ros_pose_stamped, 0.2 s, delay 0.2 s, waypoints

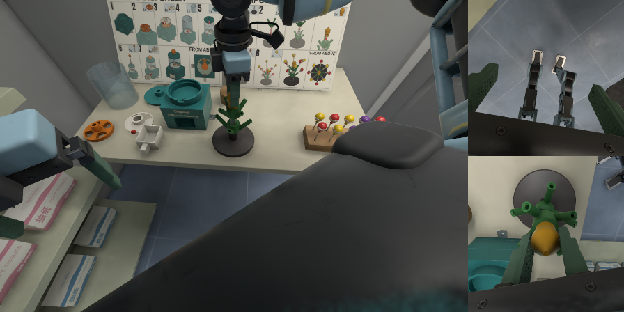R 491 -240 168, -1 1 -100, -94 35 2, 31. L 363 104 221, 0 0 -100, 0 -100 0, 110. Base. Camera 167 -39 456, 48 -31 -82, -54 -84 0
right_pose: {position: {x: 0.4908, y: -0.2402, z: 0.1681}, orientation: {x: 0.570, y: -0.822, z: -0.009, w: 0.001}}
right_gripper: {position: 0.0307}
left_pose: {position: {x: 0.3627, y: 0.1040, z: 0.2213}, orientation: {x: 1.000, y: 0.001, z: 0.000, w: 0.000}}
left_gripper: {position: 0.1100}
base: {forward: 0.0000, left: 0.0000, turn_left: 0.000}

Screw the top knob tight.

right_pose: {position: {x: 0.4903, y: -0.2402, z: 0.1643}, orientation: {x: 0.572, y: -0.820, z: -0.012, w: 0.006}}
right_gripper: {position: 0.0437}
left_pose: {position: {x: 0.3638, y: 0.1040, z: 0.2215}, orientation: {x: 1.000, y: 0.000, z: 0.000, w: 0.000}}
base: {forward: 0.0002, left: -0.0004, turn_left: 0.000}
